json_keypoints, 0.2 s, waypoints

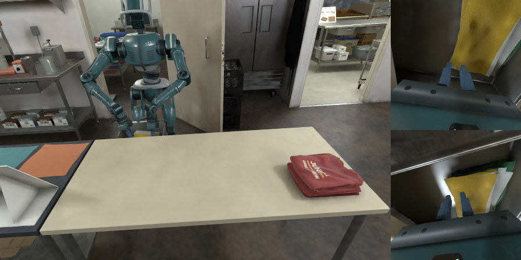R 495 -73 738, 1 25 -97, -100 0 -1, 22. L 505 71 736, 0 -8 -100, -100 0 0, 21. Base. Camera 1708 356 1524, -85 0 -53, 2 100 -5
{"right": {"points": [494.3, -102.9, 853.8, 516.1, -72.7, 737.8, 474.4, -72.7, 737.5]}, "left": {"points": [505.7, 80.5, 855.2, 484.8, 70.6, 735.7, 525.7, 70.4, 735.5]}, "base": [0.0, 0.0, 0.000]}

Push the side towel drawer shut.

{"right": {"points": [496.5, -106.1, 870.7, 518.2, -75.9, 754.7, 476.5, -75.9, 754.4]}, "left": {"points": [506.0, 82.1, 870.4, 485.0, 72.2, 750.9, 525.9, 72.1, 750.7]}}
